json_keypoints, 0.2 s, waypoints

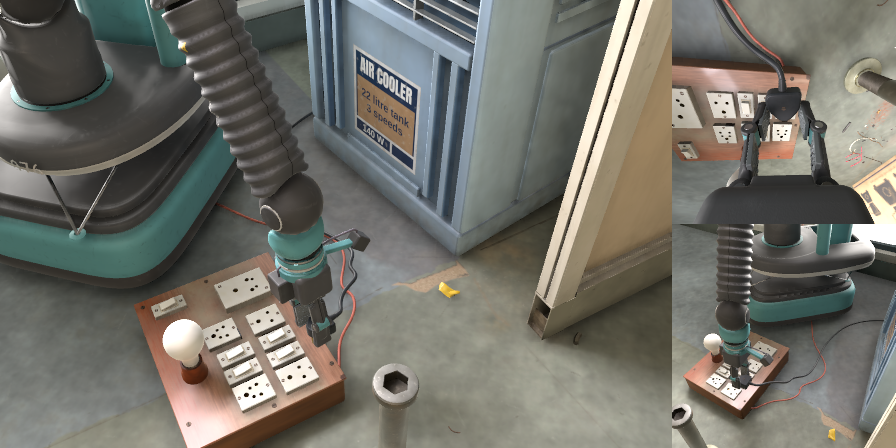R 327 543 153, 5 7 -100, 61 79 9, 37. Camera 847 764 909, -68 -23 -70, -29 96 -4
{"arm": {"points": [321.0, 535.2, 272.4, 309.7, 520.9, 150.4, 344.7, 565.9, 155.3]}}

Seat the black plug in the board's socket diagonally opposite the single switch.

{"arm": {"points": [359.3, 529.1, 261.5, 352.8, 522.6, 141.5, 366.9, 537.1, 141.6]}}
